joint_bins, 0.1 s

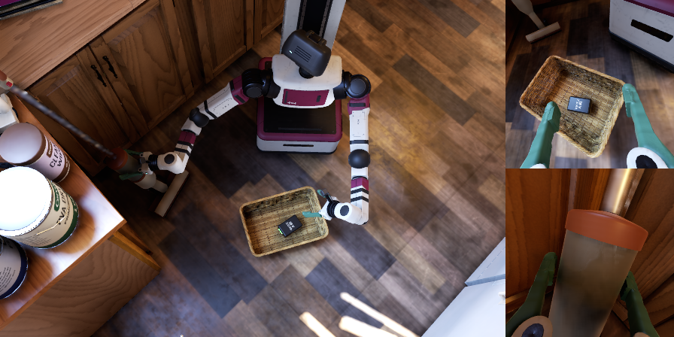R joints 15 54 66 -25 -74 89, 380 -741 329, 1 -98 -21, -100 -1 -3, 100. L joints 66 14 31 -125 113 -109, 516 49 283, -36 -55 -75, -83 55 -1, 100. Torso joints 51. Camera 1020 -202 2190, -32 0 -95, -2 100 1

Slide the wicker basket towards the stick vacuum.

126 127 133 128 124 128 255 128 128 128 128 128 128 255 128
